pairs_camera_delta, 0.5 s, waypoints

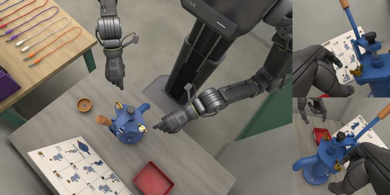R -90 -62 736, 9 38 92, -3 92 -38, 29, tips 13 11 105, 12 68 105, 5 37 62, -8 34 55, -18 33 50. L 50 94 722, -57 28 77, 63 -46 63, 29, tips 12 -11 104, 12 -68 105, 5 -37 62, -8 -34 56, -18 -33 50. Base. Camera 962, 9 -38 -92

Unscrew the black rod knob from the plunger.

R: position x=+38 y=+94 z=-73 rotation rx=+0.4 ry=-11.1 rz=-0.1 grip=-1 thumb thumb_x=+0 thumb_y=+0 thumb_z=+0 middle middle_x=+0 middle_y=+0 middle_z=+0 ring ring_x=+0 ring_y=+0 ring_z=+0 little little_x=+0 little_y=+0 little_z=+0 | L: position x=-3 y=-1 z=-6 rotation rx=-1.1 ry=-1.4 rz=-1.0 grip=+1 thumb thumb_x=+0 thumb_y=+0 thumb_z=+0 index index_x=+0 index_y=+0 index_z=+0 middle middle_x=+0 middle_y=+0 middle_z=+0 ring ring_x=+0 ring_y=+0 ring_z=+0 little little_x=+0 little_y=+0 little_z=+0 | base forward=+0 left=+0 turn_left=+0.0
